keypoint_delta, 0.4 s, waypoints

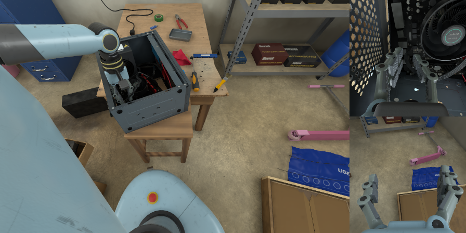R 505 364 63, 43 52 74, 90 -21 -38, 104. L -195 466 356, 1 99 -16, 88 7 46, 21. Camera 980, 0 86 51, 100 0 0

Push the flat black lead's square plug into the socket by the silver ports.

R500500500 L500503499499499500499499500
